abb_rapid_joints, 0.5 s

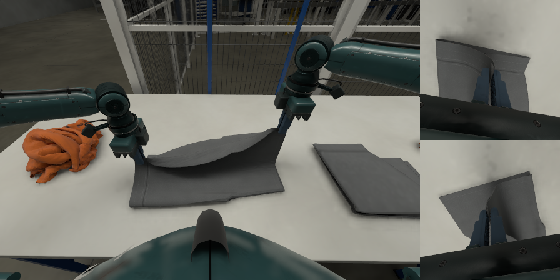R joints 103 46 -100 97 99 -88 -40, 484 -218 969, 1 1 -100, -100 1 -1, 5. L joints 98 51 -106 111 91 -79 -32, 426 217 892, -1 0 -100, 100 -1 -1, 6. Torso joints 361. Base. Head 0 45. Camera 111 0 1291, 71 0 -71, 0 -100 0
T_ROB_R: MoveAbsJ [102.8,45.7,-100.1,96.8,98.8,-87.6,-39.6], vmax, fine, tool0;
T_ROB_R: g_MoveTo 5.0;
T_ROB_L: MoveAbsJ [97.8,50.9,-106.4,110.7,91.4,-79.1,-31.6], vmax, fine, tool0;
T_ROB_L: g_MoveTo 5.9;
Set_torso [360.9];
Set_base [0.0,0.0,0.0];
Set_head [0.1,44.9];

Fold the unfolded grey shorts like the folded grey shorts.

T_ROB_R: MoveAbsJ [97.4,41.1,-100.9,87.1,95.8,-83.6,-44.4], vmax, fine, tool0;
T_ROB_R: g_MoveTo 0.0;
T_ROB_L: MoveAbsJ [95.4,49.1,-106.8,106.8,90.0,-77.3,-33.4], vmax, fine, tool0;
T_ROB_L: g_MoveTo 3.7;
